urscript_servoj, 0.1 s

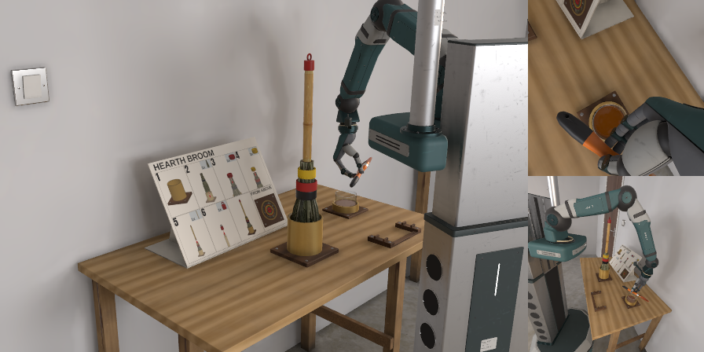R joints -2 62 88 37 -41, 524 9 135, -53 -42 -74, 51 54 -67, 11, tips 16 32 125, 21 58 126, 5 58 125. Torso joints 739. Base. Camera -1156 923 719, 90 -31 -30, -33 -94 0
servoj([-0.0416, 1.0741, 1.5387, 0.6496, -0.7115])
rq_move(225)
set_thumb([0.016, 0.032, 0.125])
set_index([0.021, 0.058, 0.126])
set_middle([0.005, 0.058, 0.125])
set_torso([0.739])
set_base([0.000, 0.000, 0.0000])

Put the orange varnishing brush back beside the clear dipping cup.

servoj([-0.0431, 1.0740, 1.5383, 0.6498, -0.7100])
rq_move(255)
set_thumb([0.016, 0.049, 0.120])
set_index([0.020, 0.048, 0.122])
set_middle([0.005, 0.051, 0.121])
set_base([0.028, 0.002, 0.1151])
